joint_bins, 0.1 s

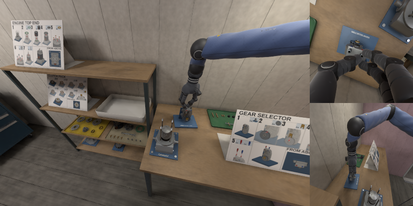R joints 116 24 -110 106 -74 20 51, 728 -43 1000, 0 1 -100, -49 87 1, 0, tips 0 -10 176, 15 10 178, -15 4 176. Torso joints 623. Base. Camera 140 19 1451, 76 21 -62, 27 -96 0

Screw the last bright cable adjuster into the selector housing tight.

125 129 132 128 125 126 164 1 128 128 128 128 128 128 128 128 128 128 128 128 128
